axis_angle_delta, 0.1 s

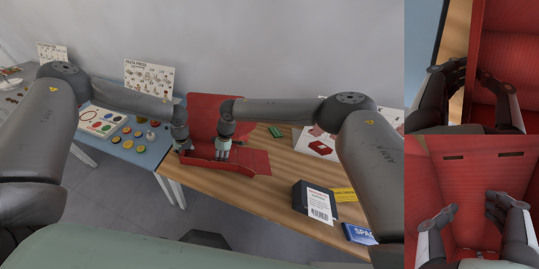R 557 -32 25, 14 0 -99, -99 -2 -14, 51, tips 0 -35 145, 23 34 146, 0 33 146, -23 33 146. L 544 168 23, 28 8 -96, 2 -100 -8, 7, tips 0 13 141, 23 -12 145, 0 -12 145, -23 -12 145. Base. Camera 127 9 629, 66 10 -74, 14 -99 0

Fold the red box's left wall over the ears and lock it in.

right position: 0.2 0.2 -1.7; rotation: 0.09 -0.97 -0.21 1.9; gripper: 5.0; thumb: 0.0 0.1 0.0; index: 0.0 0.1 0.1; middle: 0.0 0.0 0.2; ring: 0.0 0.5 0.3
left position: 0.1 0.1 0.3; rotation: -0.95 0.05 -0.31 3.2; gripper: 1.1; thumb: 0.0 0.1 -0.1; index: 0.0 -0.4 0.0; middle: 0.0 -0.4 0.0; ring: 0.0 -0.4 0.0
base: 0.0 0.0 0.0
